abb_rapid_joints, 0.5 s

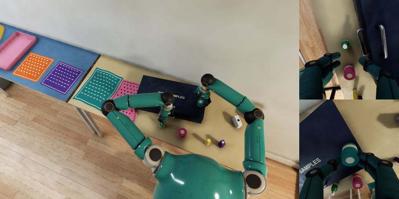R joints 121 28 -66 71 -88 101 9, 537 51 146, 1 0 -100, -48 -87 0, 37, tips 0 -26 145, 12 29 147, -12 27 147. L joints 120 91 -77 133 -72 87 48, 378 236 134, 1 0 -100, 93 -36 1, 45, tips 0 33 145, 12 -29 146, -12 -29 146. Torso joints 381. Base. Camera -173 131 1329, 47 17 -87, 27 -96 -4
T_ROB_R: MoveAbsJ [120.8,28.0,-65.8,71.2,-87.9,100.7,9.1], vmax, fine, tool0;
T_ROB_R: g_MoveTo 37.0;
T_ROB_R: Set_thumb [0.0,-26.2,145.0];
T_ROB_R: Set_index [11.5,28.8,146.8];
T_ROB_R: Set_middle [-11.5,27.2,146.5];
T_ROB_L: MoveAbsJ [119.8,91.0,-77.1,133.4,-72.2,86.9,47.7], vmax, fine, tool0;
T_ROB_L: g_MoveTo 44.7;
T_ROB_L: Set_thumb [0.0,32.9,145.3];
T_ROB_L: Set_index [11.5,-28.9,146.4];
T_ROB_L: Set_middle [-11.5,-28.9,146.4];
Set_torso [381.0];
Set_base [0.0,0.0,0.0];

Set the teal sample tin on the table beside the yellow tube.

T_ROB_R: MoveAbsJ [120.5,24.3,-66.7,69.8,-88.9,99.1,9.0], vmax, fine, tool0;
T_ROB_R: g_MoveTo 21.9;
T_ROB_R: Set_thumb [0.0,-17.0,142.5];
T_ROB_R: Set_index [11.5,19.4,144.5];
T_ROB_R: Set_middle [-11.5,20.5,145.6];
T_ROB_L: MoveAbsJ [116.3,95.8,-78.3,135.8,-74.9,84.3,47.9], vmax, fine, tool0;
T_ROB_L: g_MoveTo 46.9;
T_ROB_L: Set_thumb [0.0,33.2,145.8];
T_ROB_L: Set_index [11.5,-31.3,146.8];
T_ROB_L: Set_middle [-11.5,-31.4,146.8];
Set_base [0.0,-0.2,0.0];
